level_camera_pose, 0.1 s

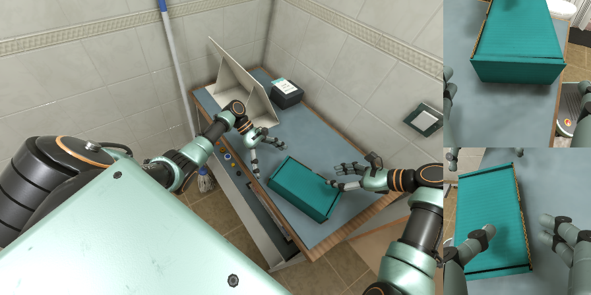R 376 586 305, -53 72 45, 73 12 67, 52, tips 0 -35 145, 12 34 146, -12 34 146. L 188 636 395, 63 54 -56, -67 0 -75, 126, tips 0 84 140, 12 -83 141, -12 -83 141. Base. Head 38 54. Camera 711, 0 81 59, 100 0 0
R594647326447572545573512567052t500500500i500500500m500500500 L547659349563554444433500425126t500500500i500500500m500500500 B500500500 E500500

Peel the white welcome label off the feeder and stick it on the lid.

L546659350564557448438497421126t500498501i500501501m500502501
